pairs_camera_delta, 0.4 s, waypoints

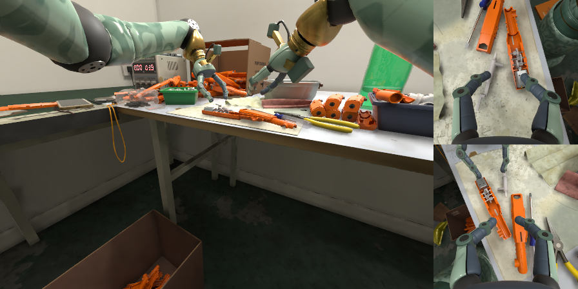R 80 -103 331, -38 40 83, 84 -21 49, 22, tips 0 -17 96, 0 16 97. L 3 -113 409, 43 90 -7, -72 30 -62, 36, tips 0 24 96, 0 -24 97. Head 32 23. Camera 95, 0 -92 -39

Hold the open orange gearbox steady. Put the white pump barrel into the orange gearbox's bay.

R: position x=-23 y=-15 z=+36 thumb thumb_x=+0 thumb_y=+0 thumb_z=+0 index index_x=+0 index_y=+0 index_z=+0 | L: position x=-22 y=+6 z=-10 rotation rx=-9.8 ry=-4.6 rz=-12.3 grip=+1 thumb thumb_x=+0 thumb_y=+0 thumb_z=+0 index index_x=+0 index_y=+0 index_z=+0
